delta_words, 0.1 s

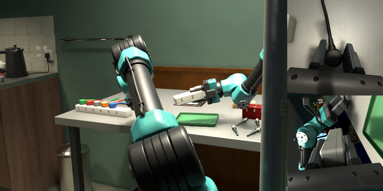R 201 325 1489, -97 21 15, 21 98 2, 35. L -19 401 1554, 29 80 53, 87 0 -49, 35. Camera 448, -1 21 98, 100 4 0

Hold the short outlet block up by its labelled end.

R right 0 tipaway 0 close 35 L down 1 tipaway 0 close 10
